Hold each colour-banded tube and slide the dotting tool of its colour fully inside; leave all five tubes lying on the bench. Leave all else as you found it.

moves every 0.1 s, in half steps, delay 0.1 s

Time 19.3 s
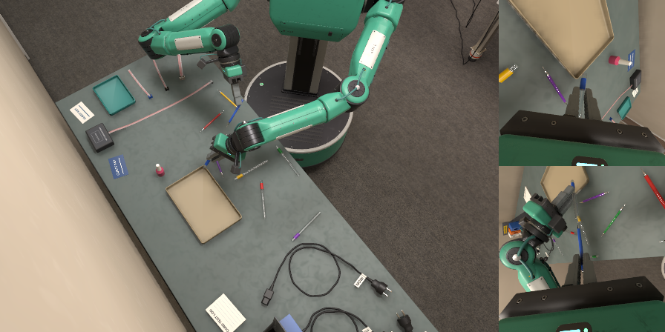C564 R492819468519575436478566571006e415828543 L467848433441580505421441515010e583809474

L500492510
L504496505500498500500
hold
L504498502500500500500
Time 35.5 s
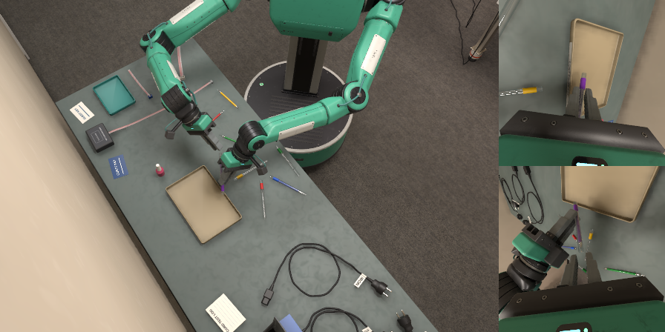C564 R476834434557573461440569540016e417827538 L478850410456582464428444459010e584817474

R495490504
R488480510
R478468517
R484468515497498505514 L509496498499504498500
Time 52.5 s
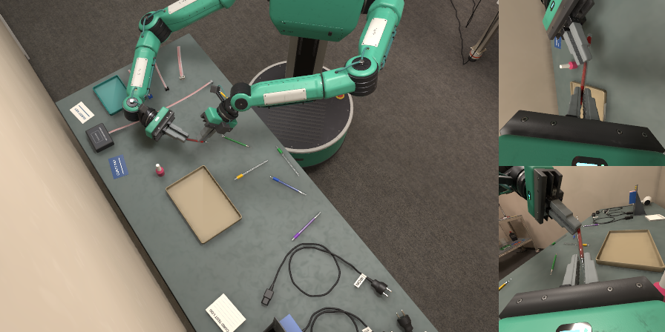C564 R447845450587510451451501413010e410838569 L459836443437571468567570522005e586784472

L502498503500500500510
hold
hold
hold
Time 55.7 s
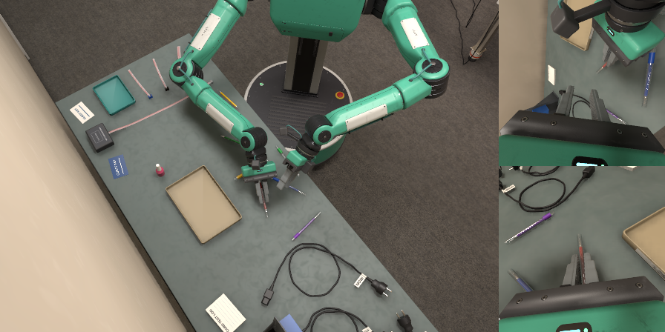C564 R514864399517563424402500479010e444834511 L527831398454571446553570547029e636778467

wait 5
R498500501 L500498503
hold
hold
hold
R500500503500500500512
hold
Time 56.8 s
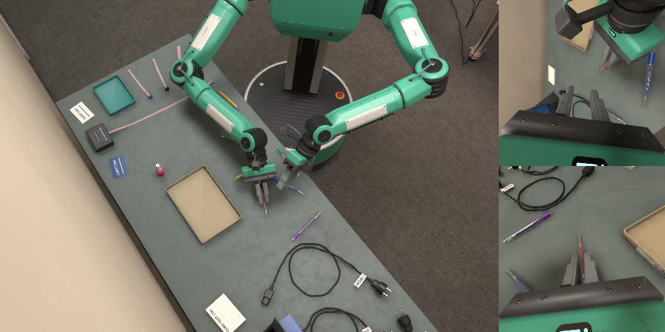C564 R514865399517563424402500479010e444835512 L526831398454571446553570547029e636778467

hold
hold
R498492501500498500508
R498480504500494500500
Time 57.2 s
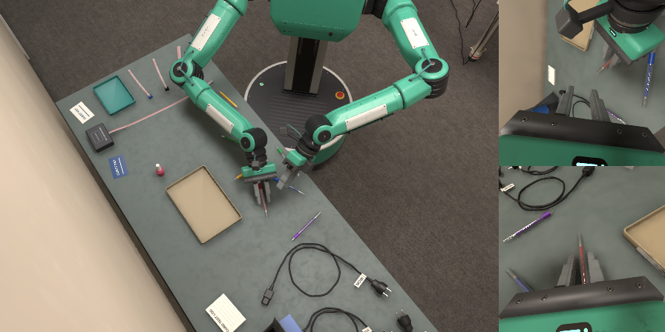C564 R514865399517563424402500479022e444835512 L526831398454571446553570547029e636778467

R498470507498486501500
R496468514498478501500
R494472518500470500500
R492476519501464502500e468462511
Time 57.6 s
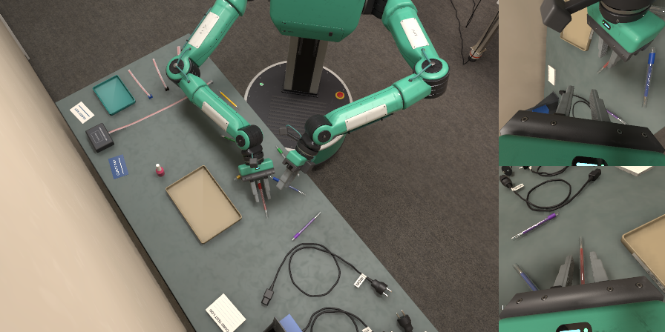C564 R513860400524563426405500469030e440832513 L526831398454571446553570547029e636778467

R492482519501462502500 L495502517506500501500
R491484520500462500500 L485506542513504500500e492498499
R492488522500462500500 L473512572521508501500e492500499
R492486522500460500500 L464516593530510502500e490508497
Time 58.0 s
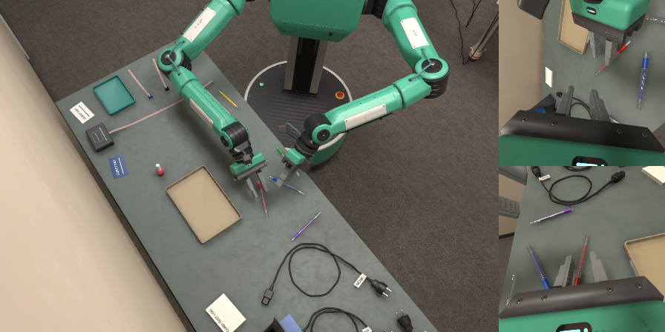C564 R510856405545564437419500441030e432824517 L524832404453574452554567550029e635778467

R492490522501460502500 L462520602535510503500e486516496
R493492521501462502500 L461520605535510503500
R493492521500462500500 L460522606535512503500
R492492522500462500500 L461522605537512504500
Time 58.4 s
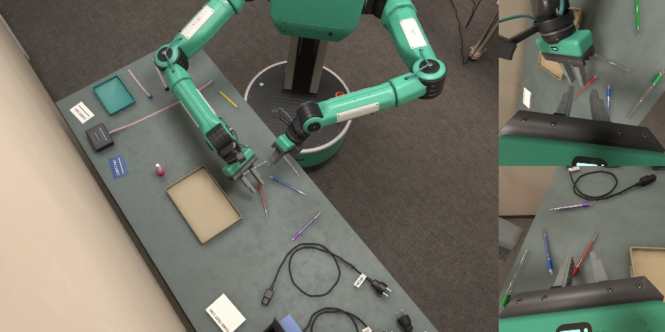C564 R508855408559564451436500423030e432824517 L517836423450582472557556561029e633780466

R492494522501462502500 L460522606537512504500
R492496522501462502500 L461524605535510503500
R492498522500462500500 L460524606535510503500
R492498522500462500500 L460524606537512501500e463540496
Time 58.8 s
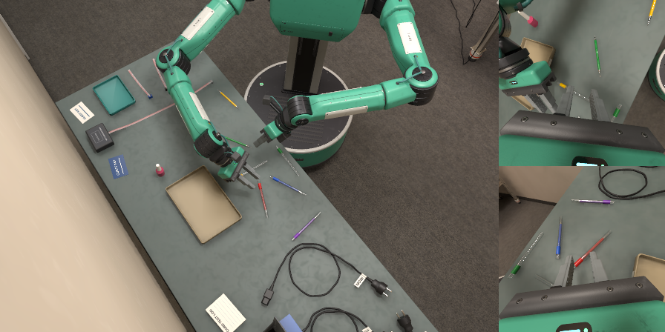C564 R506853413571564470461500408030e434825516 L508841446447585499561539569029e629786465

R493498523501462502500 L458526605537512501500
R492498522500462503500 L462526602535510503500
R493498521498462501500 L462528602534510504500
R493500523501462502500 L462530602534510504500
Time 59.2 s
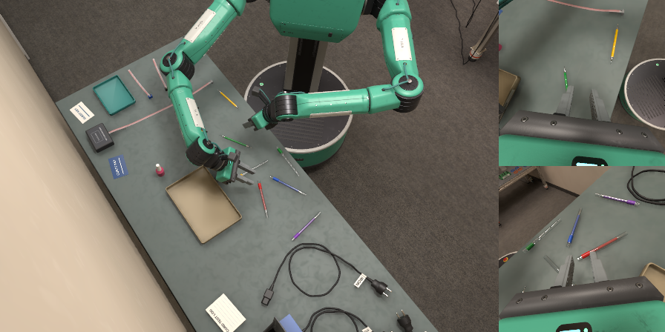C564 R504853417576564491489500401030e438825512 L499847469447581526567520572029e621796464

R492502522501462502500 L462534597534510504500
R492502522501462502500 L464534590531510503500
R493504523501462502500 L471534572522508503500
R493506523501462502500 L480530549514504502500
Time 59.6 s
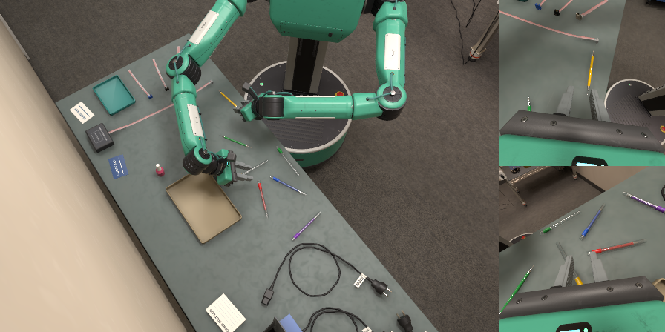C564 R502854422575565514518500402030e444823506 L490855490448570549572504570029e612810466

R493508523501464502500 L491520527508502501500
R496512524500466503500 L499508511
R498516520498470501500
R500518516500478500500
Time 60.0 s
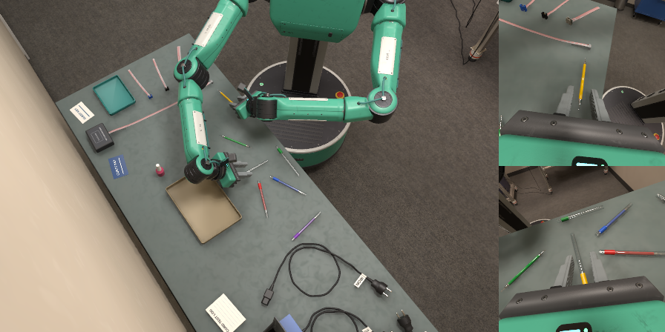C564 R500857427567565536547500412030e453820500 L487860497449566555573499568029e608816467

R503514513501488502500
R503506507
R502500503
hold
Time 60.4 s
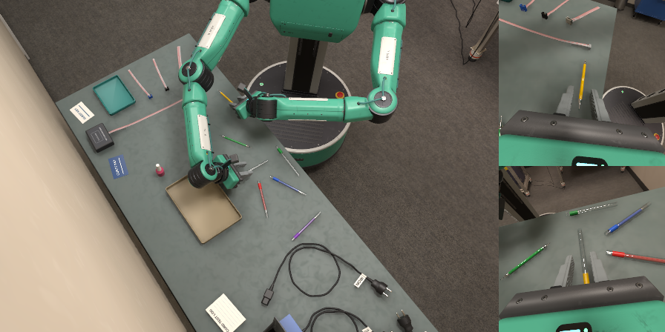C564 R500860428564565541554501416030e455821499 L487860497449566555573499568029e608816467

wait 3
R504496502 L504498502
hold
L503498500
R502498503
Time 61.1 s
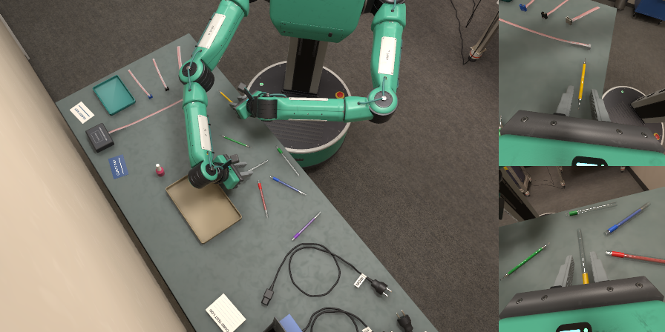C564 R500860428564565541553501416030e455821499 L487860497449566555573499568029e608816467

hold
R504500505 L501500504
R514506512500498500500 L496508508
R525512518 L490514513
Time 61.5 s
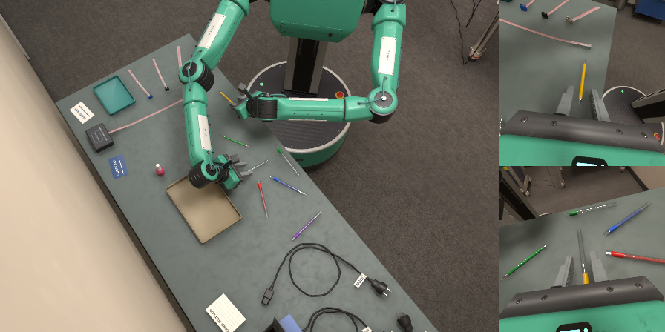C564 R500860428564565541553501416030e455821499 L487860497449566555573499568029e608816467

R528514519 L488516514
R522514515499500498500 L492516512498500501500
R516512513 L498512507
R509510508 L501508504
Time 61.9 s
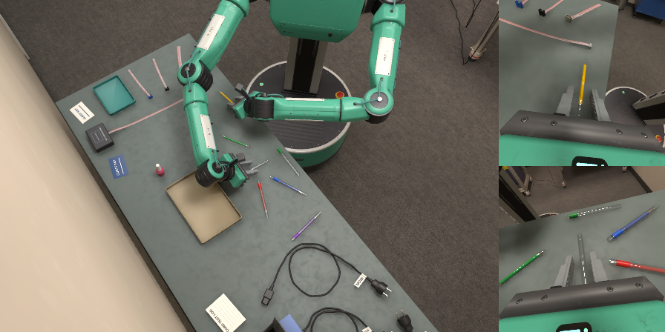C564 R505863432564565542554501416030e454824501 L485864500449566555573500568029e606818468

L501504504
R502502503 L501502502
hold
R502500503500500500478 L501500502500500500470
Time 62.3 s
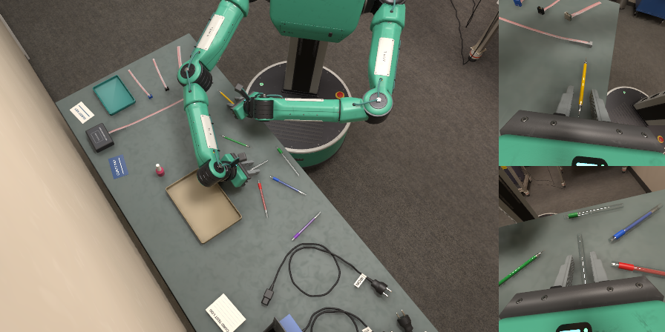C564 R506865432564565541554500416030e453825501 L485865500449566555573500568029e605819468

hold
hold
hold
hold
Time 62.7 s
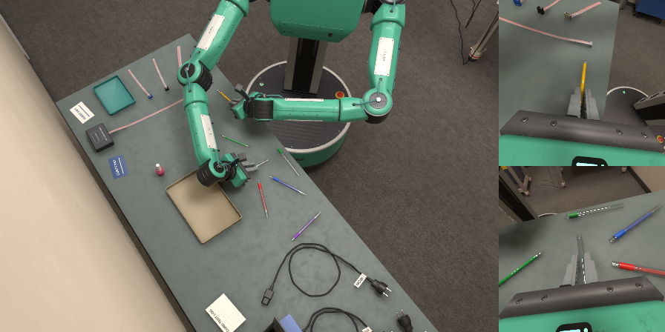C564 R506865433564564542554500416010e453826502 L485865500449566555573500568005e605819468

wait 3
R503492500 L504492499
R502478503 L507480497497498500500
R502456506503504495500 L515462493492496499500
R499438511507508487500 L529446485485492497500
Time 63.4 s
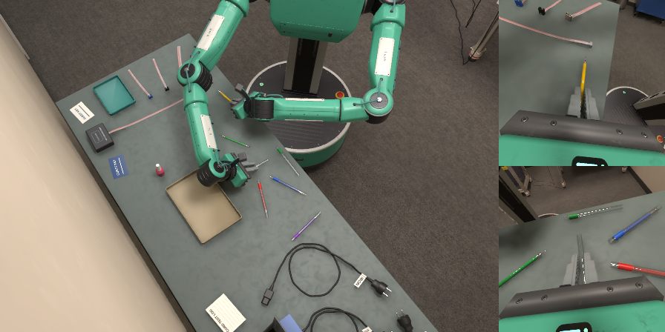C564 R506862432565564542554500416010e452824502 L485863499449567554573501569005e607815467

R500430516509510480500 L541436475481488495500
R499432518511512476500 L551434467477484493500
R499438518513514472500 L557434462472482494500
R501444520515516470500 L557438459471482492500
